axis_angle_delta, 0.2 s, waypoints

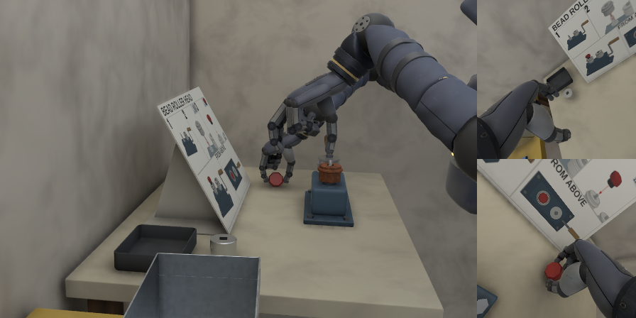R 533 -232 826, 1 -14 -99, 100 6 0, 23, tips 15 20 125, 15 73 126, 6 44 74, -10 40 66, -21 39 60. L 461 253 1017, 0 0 -100, -100 -2 0, 72, tips 15 -3 124, 24 -90 125, 6 -91 125, -10 -40 66, -21 -39 59. Camera 465 1237 1215, 11 -97 -22, -99 -12 2

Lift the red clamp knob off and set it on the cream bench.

right position: 0.0 -0.1 0.5; rotation: 1.00 0.07 0.05 4.3; gripper: 0.6; thumb: 0.3 3.0 -0.9; index: 0.4 -2.9 -1.0; middle: 0.0 0.0 -0.3; ring: 0.0 0.0 -0.3; little: 0.0 0.0 -0.2
left position: -1.1 -5.3 -0.6; rotation: 0.00 0.00 -1.00 9.0; gripper: 7.2; thumb: 0.0 0.0 0.0; index: 0.0 0.0 0.0; middle: 0.0 0.0 0.0; ring: 0.0 0.0 0.0; little: 0.0 0.0 0.0
